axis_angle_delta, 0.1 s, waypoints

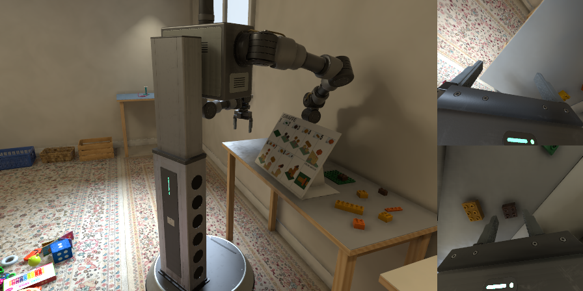R 513 -282 53, 0 0 -100, -96 -26 0, 52. L 589 195 88, 0 0 -100, 0 -100 0, 110. Base. Camera -809 -823 551, 71 62 -32, 66 -75 1

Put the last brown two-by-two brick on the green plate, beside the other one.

right position: 0.0 -0.1 -1.9
left position: 0.0 0.0 0.1
base: 0.0 0.0 0.0
